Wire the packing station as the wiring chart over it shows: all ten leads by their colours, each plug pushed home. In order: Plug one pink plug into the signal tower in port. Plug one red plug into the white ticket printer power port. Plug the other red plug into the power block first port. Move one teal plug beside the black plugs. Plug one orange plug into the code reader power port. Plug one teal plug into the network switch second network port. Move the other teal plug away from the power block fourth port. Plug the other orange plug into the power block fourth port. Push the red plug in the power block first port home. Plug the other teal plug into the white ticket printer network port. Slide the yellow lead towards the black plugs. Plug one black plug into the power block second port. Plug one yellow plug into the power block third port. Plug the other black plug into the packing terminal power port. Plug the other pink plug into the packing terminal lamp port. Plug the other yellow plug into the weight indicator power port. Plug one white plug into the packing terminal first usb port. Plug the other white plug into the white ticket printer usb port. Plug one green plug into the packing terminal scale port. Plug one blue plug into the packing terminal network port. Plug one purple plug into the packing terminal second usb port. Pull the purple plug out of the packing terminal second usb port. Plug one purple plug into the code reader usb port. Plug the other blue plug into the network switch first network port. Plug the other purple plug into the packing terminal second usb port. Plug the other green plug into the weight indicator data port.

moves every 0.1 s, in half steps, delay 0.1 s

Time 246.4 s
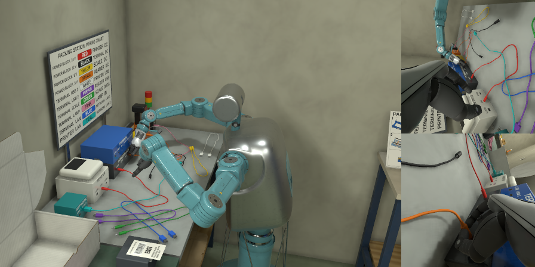C523 R424736720460591506485500401002t521533607i519556609m507545563e509683767 L447689595444582513479501402017t515475625i515431626m506457574e512684527

R506476499t500497500i500503500
R510456498t498493500i499510499m500499504
R511444495t498496500i499508499m499500506
R507462486t498499500m499500506
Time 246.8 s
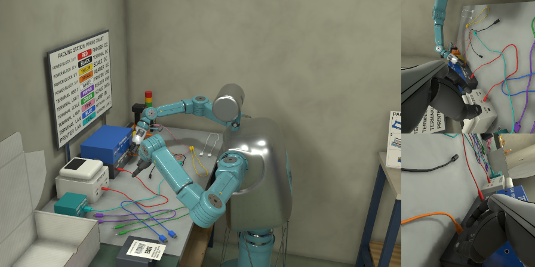C523 R425731720460591506485500401009t520529607i519561609m507545564e510681768 L447689595444582513479501402017t515475625i515431626m506457574e512684527

R498486472500502500500t498501500m500500506
R487500450500504500500m500499505
R480502431500506500500
R479504417500508500500
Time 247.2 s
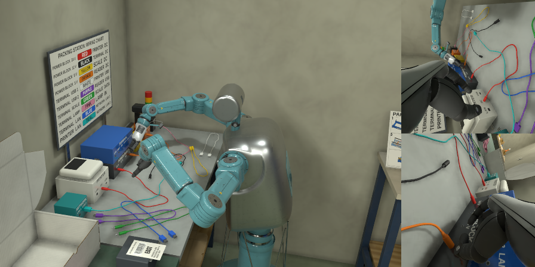C523 R425726714460591507483500401013t518528607i517566608m506544572e509677766 L447689595444582513479501402017t515475625i515431626m506457574e512684527

R478504409500508500500m500500501e460478441
R477502405500508500500
R477504407500508502500
R478508419500508502500
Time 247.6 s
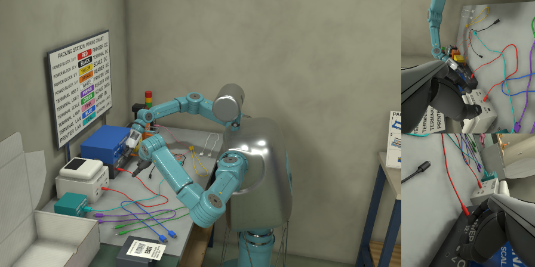C523 R419727693461592510477500403012t517527607i517566608m506544574e499673750 L447689595444582513479501402017t515475625i515431626m506457574e512684527

R483512434500506500500
R490516455500504500500
R494516475
R498508490
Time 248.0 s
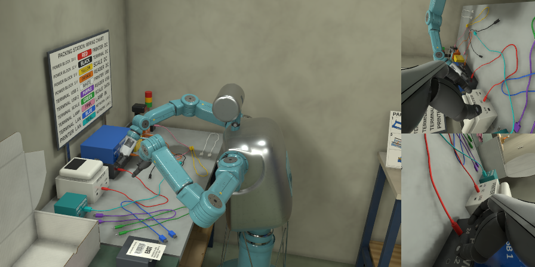C523 R416729681461592511473501404012t517527607i517566608m506544574e495673742 L447689595444582513479501402017t515475625i515431626m506457574e512684527

R500502498
hold
hold
R500516500
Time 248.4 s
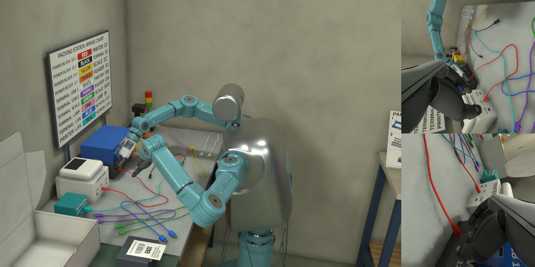C523 R416730680461591511473501404012t517527607i517566608m506544574e494673741 L447689595444582513479501402017t515475625i515431626m506457574e512684527

R500530500498500500500
R500532500
R500524500
R500514500
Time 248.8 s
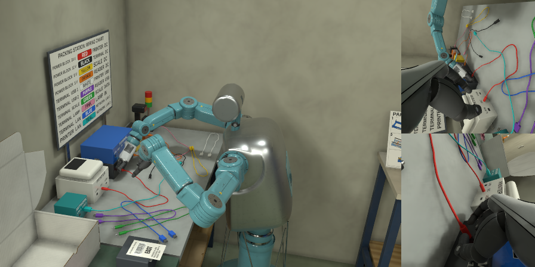C523 R416735680461591511473500404012t517527607i517566608m506544574e494676742 L447689595444582513479501402017t515475625i515431626m506457574e512684527

R500508500
R500504500
hold
hold
Rt500503500i500497500
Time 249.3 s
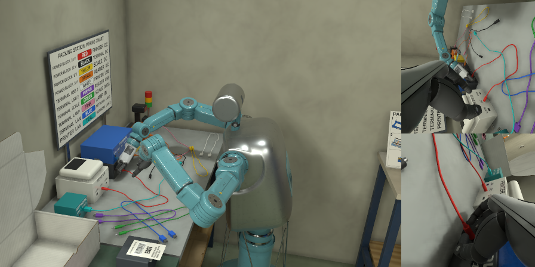C523 R416737680461591511473500404012t517527607i517566608m506544574e494677742 L447689595444582513479501402017t515475625i515431626m506457574e512684527

Rt500505500i500494500
hold
Ri501494500
Rt500502500i501494500
Rt500501500i501494500
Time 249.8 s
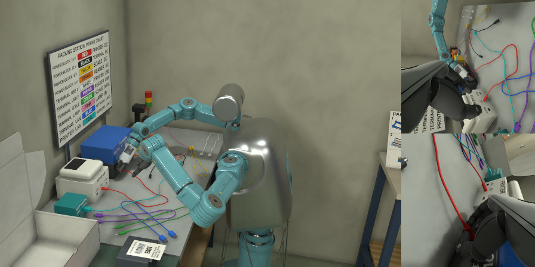C523 R416737680461591511473500404005t517532607i518560608m506544574e494677742 L447689595444582513479501402017t515475625i515431626m506457574e512684527

Rt500497499i501494499
Rt500500498i500498498
Rt501504497i501497497m500500498
Rt501509497i501496497m500500497
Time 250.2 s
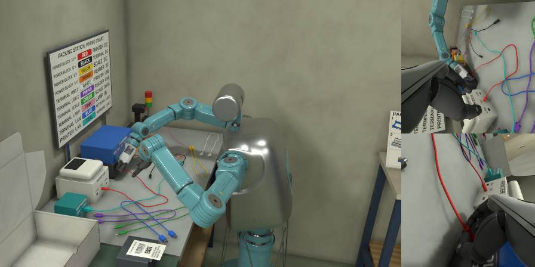C523 R416737680461591511473500404004t517531606i519555608m506544574e494677741 L447689595444582513479501402017t515475625i515431626m506457574e512684527

Ri501495497m500500497
Ri501493497m500500497
Rt501506497m500500497
Rm500500497
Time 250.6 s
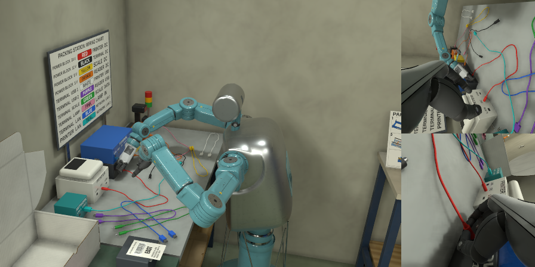C523 R416737680461591511473500404001t518534606i519556608m506544570e494677742 L447689595444582513479501402017t515475625i515431626m506457574e512684527

Rm500500497
hold
Ri501492496m500500497
hold
R502500498m500500497
hold
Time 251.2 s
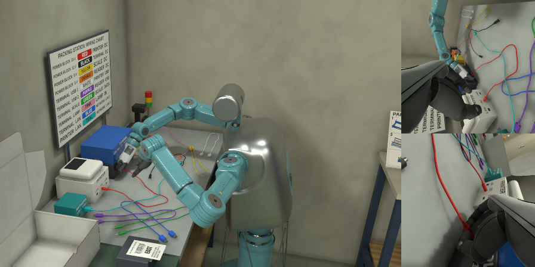C523 R416737680461591511473500404001t518534606i519556608m506544565e494677742 L447689595444582513479501402017t515475625i515431626m506457574e512684527

hold
Rt501508496i502490494m500501499
R498500502500498500500t501515492i503484489m500501501
R495500505500494500500t502520488i504480485
R491498506500492500500m500501500
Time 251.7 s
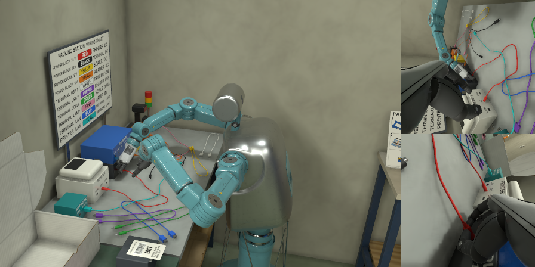C523 R416737680461591510474500404001t518534606i520555608m506545563e494677742 L447689595444582513479501402017t515475625i515431626m506457574e512684527

R489498507500492502500t503521488i504479485m500500499
R486496509500492502500
R484496510500494502500
hold
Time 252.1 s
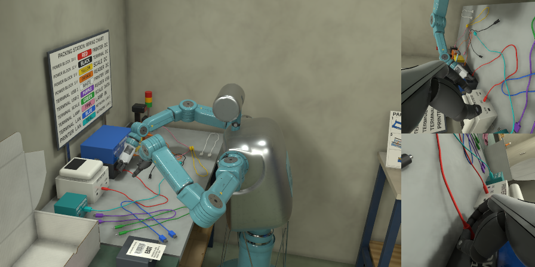C523 R415737680460591508480500402000t519535605i519555608m506545563e493680741 L447689595444582513479501402017t515475625i515431626m506457574e512684527

R486496509500500502500
hold
hold
R489498505t500516492i503483489 L501506512500506500500
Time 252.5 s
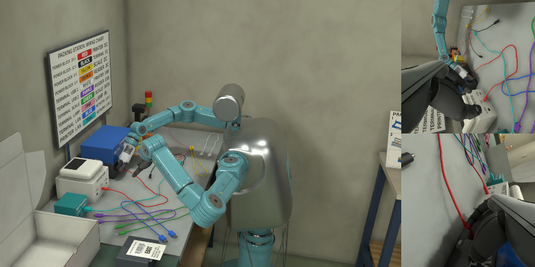C523 R415737680460591507482500402000t519535605i519555608m506545563e493681741 L447689595444582513479501402017t515475625i515431626m506457574e512684527

R492500502t500506498i501494497 L506510527500512500500
R494500499t500499500i500500501 L514516546500522502500
R498500500t500499500i500501500 L520522561500528502500
R500490500t500498500i500501500 L522526573500534502500
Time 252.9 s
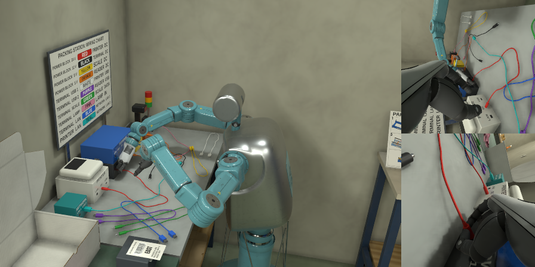C523 R415737680460591508482500402002t520534606i519556609m506545563e493680742 L450691602445581519468500405017t515475625i515431626m506457574e508685528

R504476499t500498500i500502499 L524526579501538504500e455506520
R508452498t499494501i499507499m500500502 L526526580503538503500
R514440499t498493501i498509499m500499505 L526526580503538503500
R515448505500500498500t498497500m500498507 L526528580502538502500
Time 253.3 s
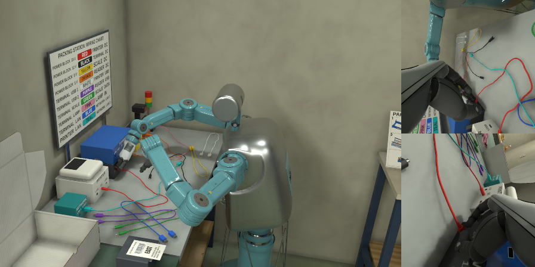C523 R416730680459591508481500402009t519529606i518561608m506545564e495675743 L455697619450580534444500417017t515475625i515431626m506457574e498687534

R516460515m500499507 L526528580502538502500
R523450528499500496500m500500506 L524528581502538502500
R531430538 L524526581503536503500
R540426550499502496500 L524526581502536502500e442516560
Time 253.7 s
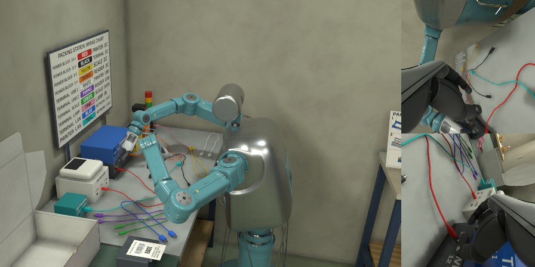C523 R421719684461592507481500402012t518528606i517566608m506543573e499669749 L461703637461579548423500436017t515475625i515431626m506457574e485692544

R548436559499502494500m500500501 L527526582504538501500e445516566
R556452569499500494500 L525526583504538501500e446520571
R562466576499500494500 L524528581504538501500e450524577
R565476582 L522528581504538501500e453522584
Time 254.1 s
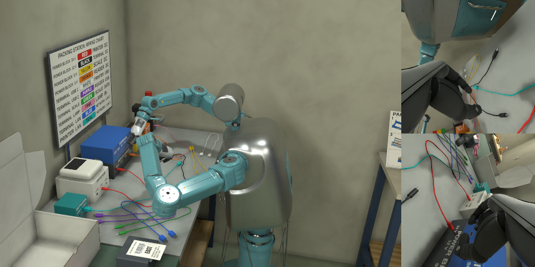C523 R430707695463593507481500402012t518528606i517566608m506543574e507664758 L466707653473577558410501456017t515475625i515431626m506457574e476695555

R568480583499502494500 L525526583504536501500
R568482583 L525526583502536502500
R568482583501500494500 L523528583502536502500
R568484585501500494500 L523528583504538501500
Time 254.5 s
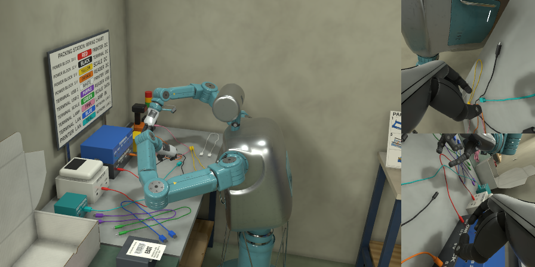C523 R446702714466594506480499402012t518528606i517566608m506543574e525664776 L472714673492575565401501486017t515475625i515431626m506457574e466701580

R568482585499500494500 L523526583504538501500e486510602
R568482585499500494500 L523526583504536501500e493504604
R568482585501502494500 L523526583504536501500e500504609
R568484585500502492500 L523530583504536499500e509504613
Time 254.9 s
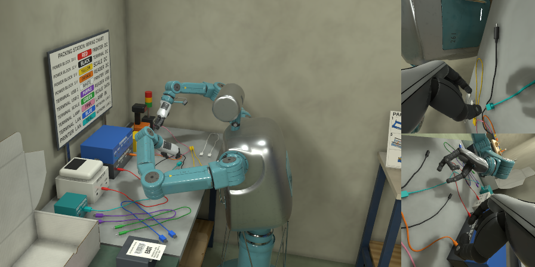C523 R461698732469595506479499402012t518528606i517566608m506543574e541668785 L478720690510573567401501514017t515475625i515431626m506457574e464703602

R568482583 L522532579504536499500
R565482580499500494500 L520538569504532499500
R560484575 L516546554502528502500e525496583
R544490558499500496500 L508542535502518502500e514488554
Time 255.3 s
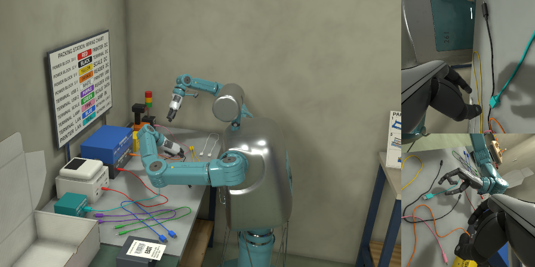C523 R474695747472596506479499402012t518528606i517566608m506543574e552672788 L483726705527571565407501537017t515475625i515431626m506457574e467703620

R529492537 L502532518500510502500e508488527
R514496517501500496500 L499518506e502494510
L500506502500500500500e500496502
hold
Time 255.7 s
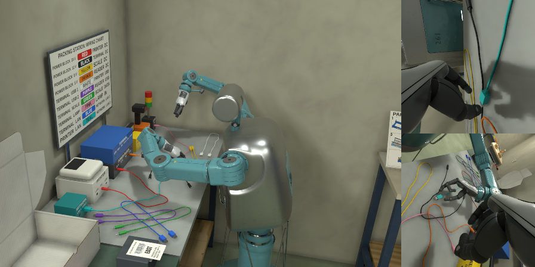C523 R481693756474596505479499402012t518528606i517566608m506543574e558674790 L484733710532571562411500546017t515475625i515431626m506457574e470701628

hold
hold
hold
R498500500
hold
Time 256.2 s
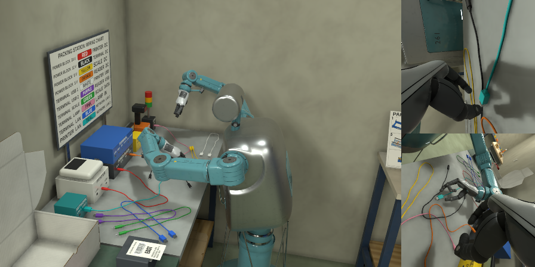C523 R481693756475597505479500402012t518528606i517566608m506543574e558674790 L484733710532571563411501545017t515475625i515431626m506457574e470701628

hold
hold
L496512501
L493526504502502502500e501496506
L495530503e501496506
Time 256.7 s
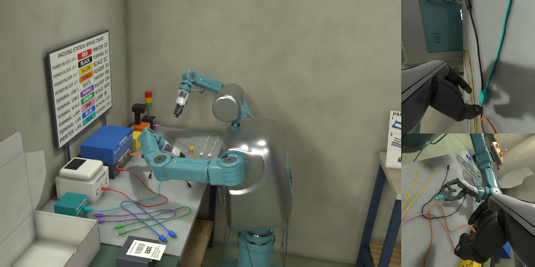C523 R480693756475597505479500402012t518528606i517566608m506543574e558674790 L484734710532571563411501545017t515475625i515431626m506457574e470702628

R500500502 L496522501e501502504
L500514500
L500508500
hold
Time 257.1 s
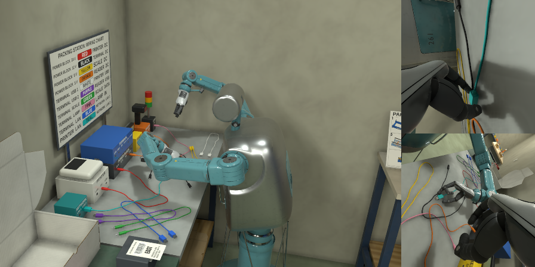C523 R480693756475597505479500402012t518528606i517566608m506543574e558674790 L483739710533570563411500546017t515475625i515431626m506457574e470702629

hold
Lt500496500i500504500
Lt500494500i500507500
Lt500494500
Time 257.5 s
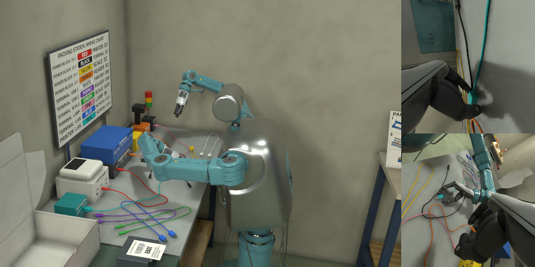C523 R481693756475597505479500402012t518528606i517566608m506543574e558674790 L483739710533570563411500546016t515475625i515431626m506457574e470702628

Lt500495500i501508500
Lt500495500i501509500
Lt500495500i501509499
Lt500495500i502511499
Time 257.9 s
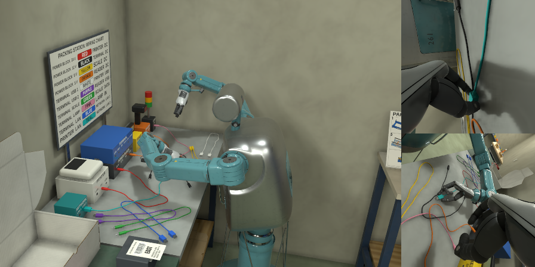C523 R481693756475597505479500402012t518528606i517566608m506543574e558674790 L483739710533570563411500546006t515468625i515437627m506457574e470702628

Lt500495498i502510497
Lt501489496i503516495m500500498
Lt501483495i503521493m501500497
Lt501483495
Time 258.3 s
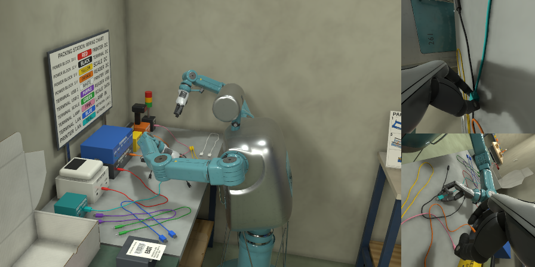C523 R481693756475597505479500402012t518528606i517566608m506543574e558674790 L483739710533570563411500546004t515467625i516440627m506457574e470702628

L498496500m500500497
L498488502m500500497
L498472502m500500497
L500460500e494472499
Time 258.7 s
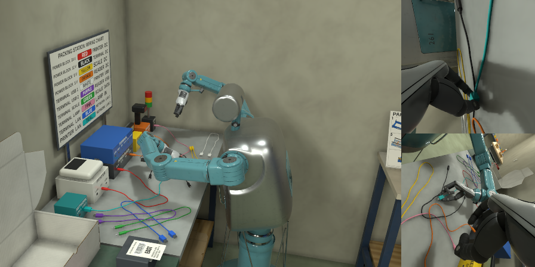C523 R480693756475597505479500402012t518528606i517566608m506543574e558674790 L483738710532571563411500546003t515467625i515441627m506456570e470701628

L500470498m500500497
hold
hold
Lm500500497
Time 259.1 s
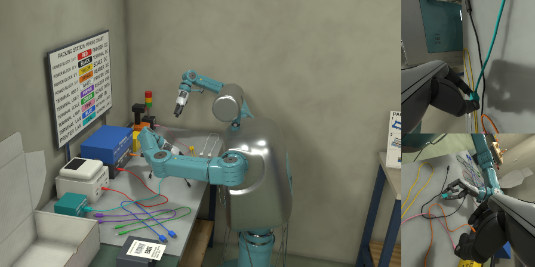C523 R480693756475597505479500402012t518528606i517566608m506543574e558674790 L483732710532571563411500546003t515467625i515441627m507456566e469698628

hold
hold
L497488495500494498500m500499498
L491474486500488498500
L482454473500480500500
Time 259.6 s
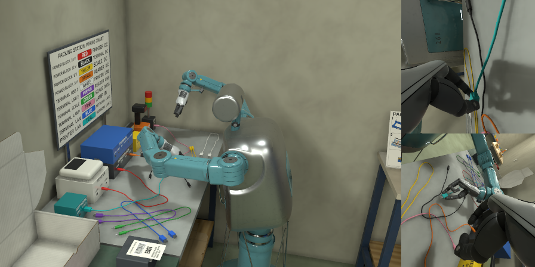C523 R480693756475597505479500402012t518528606i517566608m506543574e558674790 L483731710532571563411500545004t515467625i515441627m507456564e469698627

L475436463498472500500e474470428
L470424458500466498500e475462417
L469420454500464498500
L466426450500462498500
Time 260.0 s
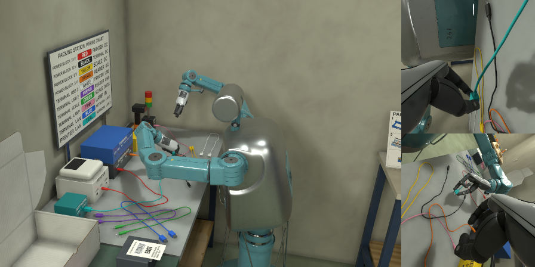C523 R480693756475597505479500402012t518528606i517566608m506543574e558674790 L477719703519571568404500527004t515467625i515441627m507455563e464692613

L462434447500462498500
L455454438500462498500e500476410
L450474431500464500500e506484406
L445490426500464500500e513494403
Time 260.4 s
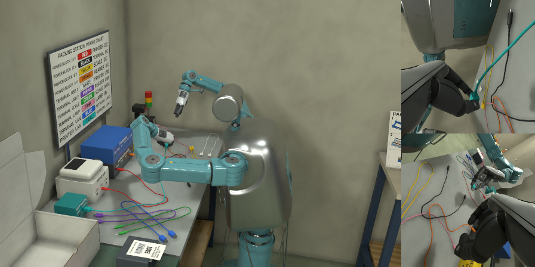C523 R480693756475597505479500402012t518528606i517566608m506543574e558674790 L468705692500571570400501498004t515467625i515441627m507455563e462686595

L442498423500464498500e518500408
L441500421500464498500e523502411
L442500423500462498500e527502418
L442500423500462500500e530500424
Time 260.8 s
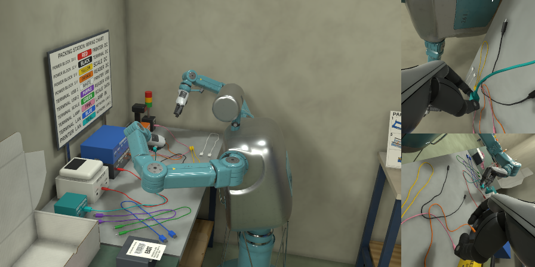C523 R481693756475597505479500402012t518528606i517566608m506543574e558674790 L454704673479571567405502468004t515467625i515441627m507455563e467685571

L442500423500462500500e533498429
L442502423500462500500e535498435
L440500423500462500500e534500441
L440500423500464500500e532498450
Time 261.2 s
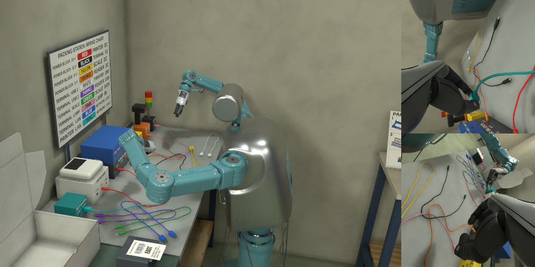C523 R480693756475597505479500402012t518528606i517566608m506543574e558674790 L442704659463571560416502446004t515467625i515441627m507455563e473685560

L440500425500464500500e531498456
L443506427500462500500e534498458
L445516430500462500500
L452534439500462500500
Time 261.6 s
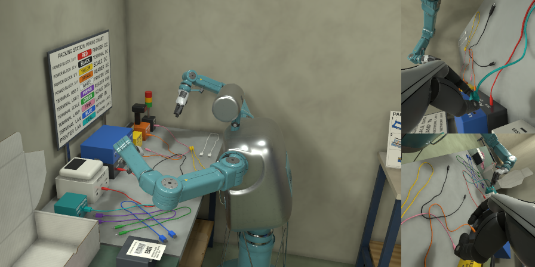C523 R481693756475597505479500402012t518528606i517566608m506543574e558674790 L429704642449571548434502425004t515467625i515441627m507455563e480685550

L457552446500462500500
L463568453500462500500
L464578457500462500500
L465580465502466500500
